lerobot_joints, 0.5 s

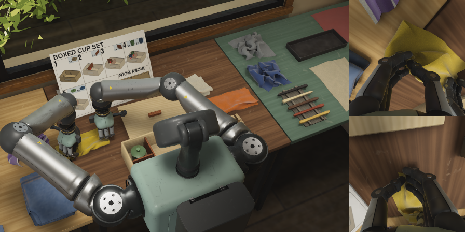R joints 100 -15 -120 55 -67 27 -11, 575 99 19, -2 0 -100, -100 9 2, 0, tips 0 -12 145, 23 0 146, 0 5 147, -23 3 146. L joints 109 37 -126 99 -65 12 -86, 542 251 24, -1 2 -100, 57 -82 -2, 0, tips 0 9 146, 23 2 146, 0 -8 148, -23 0 145. Torso joints 614. Base. Camera -522 378 1554, 55 -30 -78, -42 -91 5
{"right_j1.pos": 99.5, "right_j2.pos": -15.1, "right_j3.pos": -120.3, "right_j4.pos": 55.3, "right_j5.pos": -67.1, "right_j6.pos": 26.9, "right_j7.pos": -11.4, "right_grip.pos": 0, "right_thumb_x.pos": 0.0, "right_thumb_y.pos": -11.8, "right_thumb_z.pos": 144.9, "right_index_x.pos": 23.0, "right_index_y.pos": -0.1, "right_index_z.pos": 146.4, "right_middle_x.pos": 0.0, "right_middle_y.pos": 5.2, "right_middle_z.pos": 147.1, "right_ring_x.pos": -23.0, "right_ring_y.pos": 2.8, "right_ring_z.pos": 146.1, "left_j1.pos": 109.5, "left_j2.pos": 37.1, "left_j3.pos": -126.1, "left_j4.pos": 98.6, "left_j5.pos": -65.2, "left_j6.pos": 11.7, "left_j7.pos": -86.3, "left_grip.pos": 0, "left_thumb_x.pos": 0.0, "left_thumb_y.pos": 8.6, "left_thumb_z.pos": 145.7, "left_index_x.pos": 23.0, "left_index_y.pos": 2.3, "left_index_z.pos": 145.6, "left_middle_x.pos": 0.0, "left_middle_y.pos": -8.3, "left_middle_z.pos": 148.3, "left_ring_x.pos": -23.0, "left_ring_y.pos": 0.2, "left_ring_z.pos": 145.4, "t1.pos": 613.9, "forward.pos": 0.0, "left.pos": 0.0, "turn_left.pos": 0.0}

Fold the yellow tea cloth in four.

{"right_j1.pos": 99.6, "right_j2.pos": -14.9, "right_j3.pos": -120.2, "right_j4.pos": 55.6, "right_j5.pos": -67.4, "right_j6.pos": 27.1, "right_j7.pos": -11.4, "right_grip.pos": 0, "right_thumb_x.pos": 0.0, "right_thumb_y.pos": -4.3, "right_thumb_z.pos": 141.8, "right_index_x.pos": 23.0, "right_index_y.pos": -2.3, "right_index_z.pos": 144.8, "right_middle_x.pos": 0.0, "right_middle_y.pos": -1.0, "right_middle_z.pos": 144.9, "right_ring_x.pos": -23.0, "right_ring_y.pos": 0.7, "right_ring_z.pos": 144.5, "left_j1.pos": 110.2, "left_j2.pos": 37.3, "left_j3.pos": -125.9, "left_j4.pos": 98.8, "left_j5.pos": -65.8, "left_j6.pos": 12.2, "left_j7.pos": -86.4, "left_grip.pos": 0, "left_thumb_x.pos": 0.0, "left_thumb_y.pos": -1.4, "left_thumb_z.pos": 141.3, "left_index_x.pos": 23.0, "left_index_y.pos": 2.5, "left_index_z.pos": 145.6, "left_middle_x.pos": 0.0, "left_middle_y.pos": 1.6, "left_middle_z.pos": 144.6, "left_ring_x.pos": -23.0, "left_ring_y.pos": 0.3, "left_ring_z.pos": 145.0, "t1.pos": 613.5, "forward.pos": 0.0, "left.pos": 0.2, "turn_left.pos": 0.0}
